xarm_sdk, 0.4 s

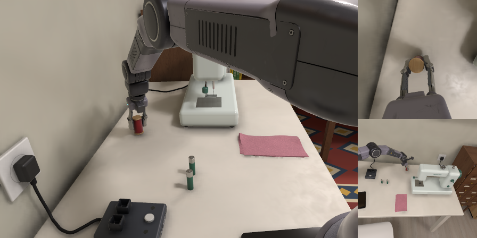R 564 383 789, 32 21 -93, 55 -84 0, 28. Camera -118 137 1156, 88 15 -45, 14 -99 -7
arm.set_servo_cartesian([564.4, 383.0, 789.2, 179.9, -22.2, 33.4])
arm.set_gripper_position(259)

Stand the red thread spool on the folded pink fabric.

arm.set_servo_cartesian([547.4, 344.7, 851.1, 179.9, -22.2, 33.4])
arm.set_gripper_position(9)
